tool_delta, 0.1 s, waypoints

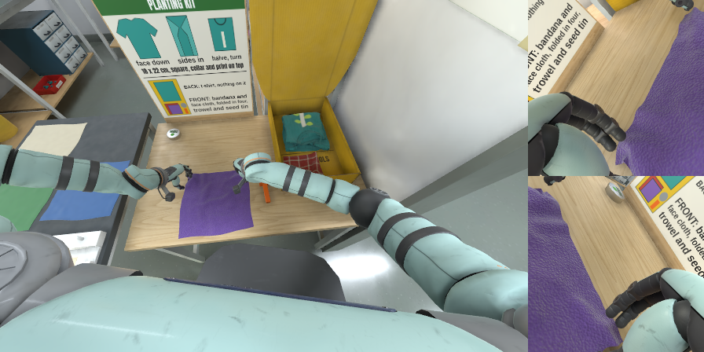R -86 587 349, -3 100 4, -55 -4 83, 36, tips 12 15 105, 18 64 106, 3 63 105. L -295 585 323, 2 100 5, -31 5 -95, 37, tips 13 -15 104, 18 -64 105, 3 -64 105. Base. Head 7 55. Camera 1412, -1 86 51, 100 1 0

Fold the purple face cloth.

R504492500502499505501t500500500i501500500m500500500 L504511500498500496501t500500500i500500500m500499500 B500500500
